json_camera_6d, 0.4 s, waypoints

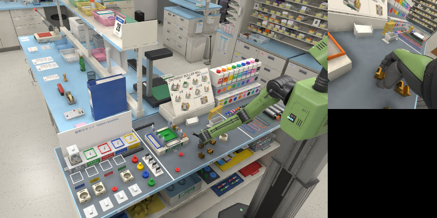R 266 256 1697, -20 72 67, 55 -48 68, 40, tips 15 19 124, 24 75 126, 6 75 125, -10 40 66. Base. Camera 1209, 5 -81 -58
{"arm": {"position": [0.266, 0.256, 1.697], "rotation": [-0.809, -0.507, 0.297, 0.551, -0.478, 0.684], "gripper": 0.040, "thumb": [0.015, 0.019, 0.124], "index": [0.024, 0.075, 0.126], "middle": [0.006, 0.075, 0.125], "ring": [-0.010, 0.040, 0.066]}, "base": [0.000, 0.000, 0.000]}

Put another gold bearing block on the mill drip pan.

{"arm": {"position": [0.265, 0.263, 1.701], "rotation": [-0.810, -0.507, 0.294, 0.548, -0.479, 0.686], "gripper": 0.039, "thumb": [0.015, 0.022, 0.124], "index": [0.024, 0.072, 0.126], "middle": [0.006, 0.073, 0.125], "ring": [-0.010, 0.040, 0.066]}, "base": [0.000, 0.000, 0.000]}
